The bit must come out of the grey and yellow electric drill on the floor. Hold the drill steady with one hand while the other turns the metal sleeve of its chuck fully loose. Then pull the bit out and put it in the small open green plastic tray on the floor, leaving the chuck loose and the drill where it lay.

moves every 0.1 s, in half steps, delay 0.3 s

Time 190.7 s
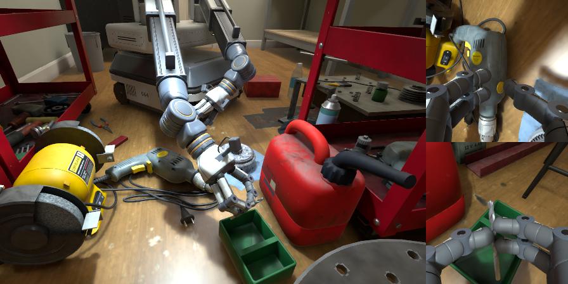C531 R522586328565554447447483417000t500488630i512504630m488505631e477542383 L489586415437570465544568558012t500516645i512486646m488486646e522533458

R499502502501502504500
R499508502504502507500
R499518502508504512500
R499528502508506514500
R499532502506504513500
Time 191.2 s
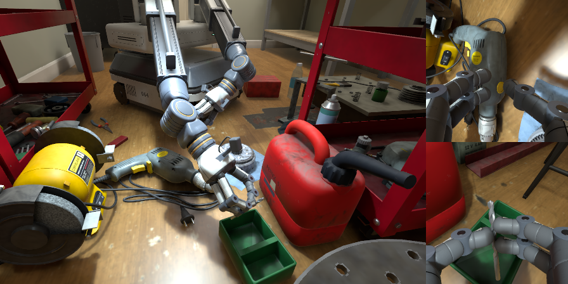C531 R522587328564556447446482417000t500488630i512504630m488505631e478542383 L489586415437570465544568558012t500516645i512486646m488486646e522533458

R499534502
R500530500
R501530502
R501528502
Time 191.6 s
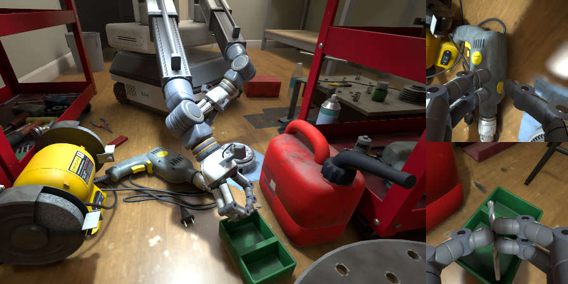C531 R522593329557563448446482418000t500488630i512504630m488505631e481544382 L489586415437570465544568558012t500516645i512486646m488486646e522533458

R501526502
R500518500i500498499m500497498
R500510500
hold
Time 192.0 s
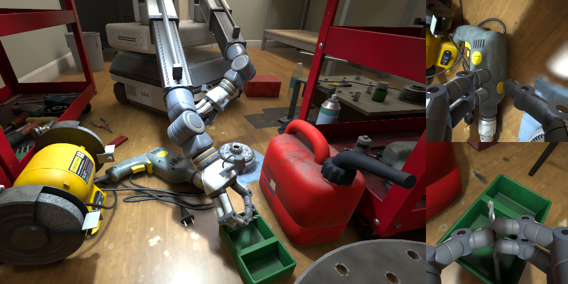C531 R522600329557564448446482418000t500488630i512504630m488505631e481550382 L489586415437570465544568558012t500516645i512486646m488486646e522533458

hold
hold
hold
hold
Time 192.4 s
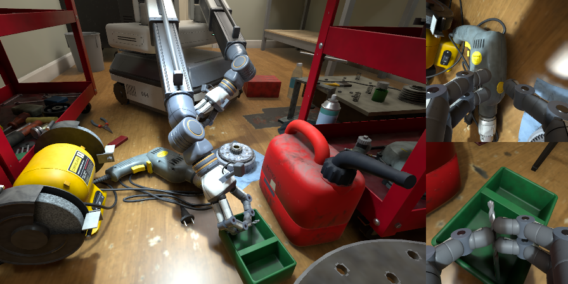C531 R522602329557564448446482418000t500488630i512504630m488505631e481552382 L489586415437570465544568558012t500516645i512486646m488486646e522533458

R498496499
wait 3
Rt500502499i500499500m500498499
Rt500501500i500499500m500499500
Rt500498500i500502500m500502500
Rt500497500i500503500m500503500
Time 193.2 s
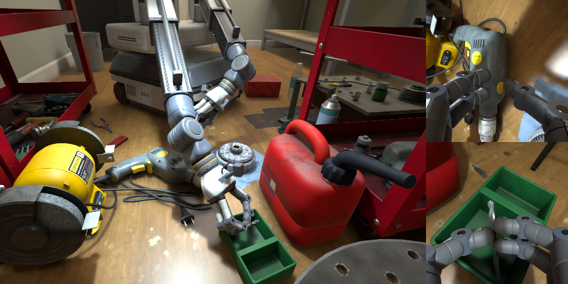C531 R522602328557564448446482418000t500488630i512504630m488505631e481552382 L489586415437570465544568558012t500516645i512486646m488486646e522533458

Rt500495500i500505500m500505500
Ri500508500m500508500
Rt500499499
hold
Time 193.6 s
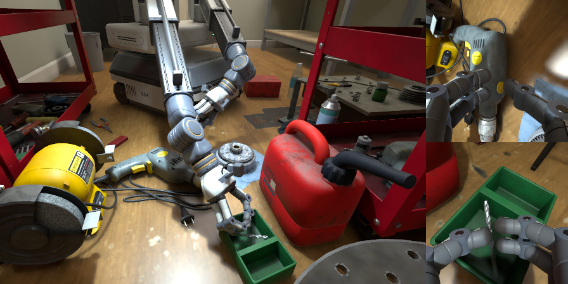C531 R522602329557564448446482418005t500485630i512507630m488508631e481552382 L489586415437570465544568558012t500516645i512486646m488486646e522533458

Rt500501500
Rt500501500i500501500
R501492502
R502486501
R502474501
R500460500
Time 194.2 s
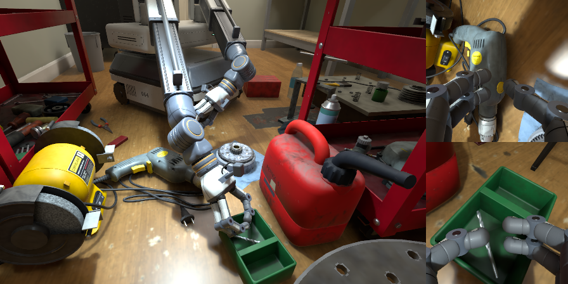C531 R522602329557564448446482418013t500484629i512514630m488514631e481552382 L489586415437570465544568558012t500516645i512486646m488486646e522533458

R498448501
R498440501
R495436506
R488428510
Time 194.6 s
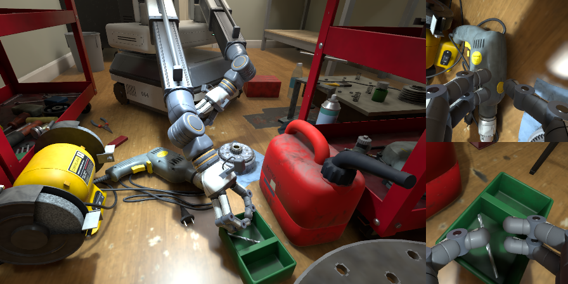C531 R522597329557564448446482418012t500485629i512514630m488514631e481546382 L489586415437570465544568558012t500516645i512486646m488486646e522533458

R482426518
R477426521
R477440521
R483456513
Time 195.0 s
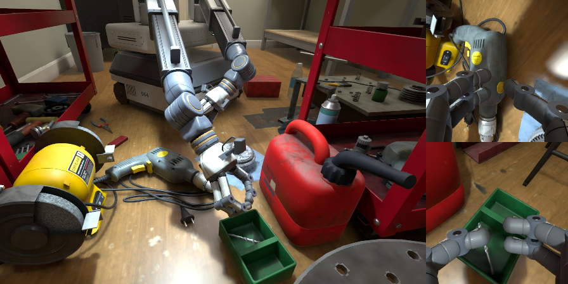C531 R520584330557564448446482418012t500485629i512514630m488514631e479534385 L489586415437570465544568558012t500516645i512486646m488486646e522533458

R490476507
R497486503
hold
hold
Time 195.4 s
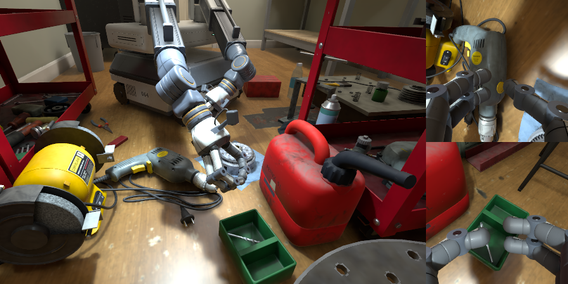C531 R516574334557564448446482418012t500485629i512514630m488514631e476527389 L489586415437570465544568558012t500516645i512486646m488486646e522533458

hold
hold
hold
hold
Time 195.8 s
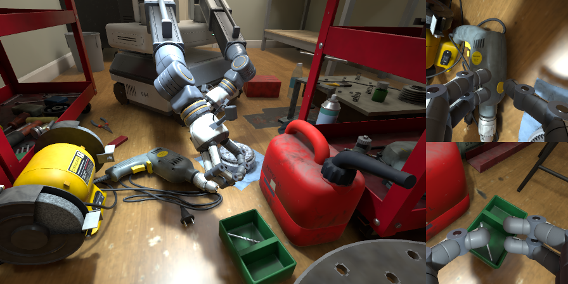C531 R516573334557564448446482418012t500485629i512514630m488514631e476526389 L489586415437570465544568558012t500516645i512486646m488486646e522533458

hold
hold
hold
hold
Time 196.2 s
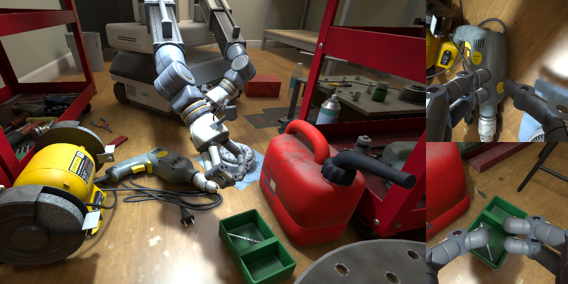C531 R516573334557564448446482418012t500485629i512514630m488514631e476526389 L489586415437570465544568558012t500516645i512486646m488486646e522533458

hold
hold
hold
hold
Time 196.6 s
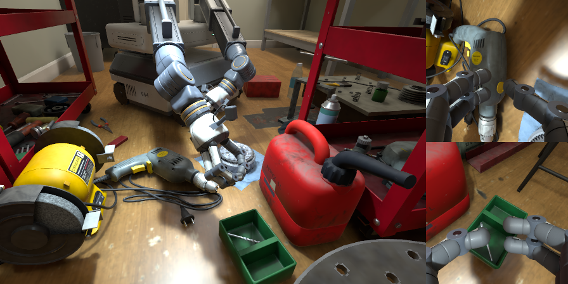C531 R516573334557564448446482418012t500485629i512514630m488514631e476526389 L489586415437570465544568558012t500516645i512486646m488486646e522533458

done
